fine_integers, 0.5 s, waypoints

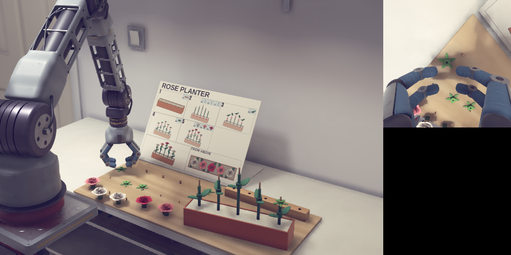R 736 177 39, 0 0 -100, 69 -73 0, 31, tips 19 -24 131, 18 23 131, -18 24 131, -18 -23 130. Base. Camera -416 -927 802, 76 53 -37, 57 -82 0
73568,17730,3882,-29156,-11634,-21,3067,1853,-2363,13097,1842,2304,13079,-1842,2363,13093,-1842,-2329,13044,0,0,0

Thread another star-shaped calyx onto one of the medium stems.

73685,17694,819,-29105,-11760,-20,3068,1852,-2376,13099,1842,2314,13071,-1842,2390,13104,-1842,-2391,13116,2,23,0
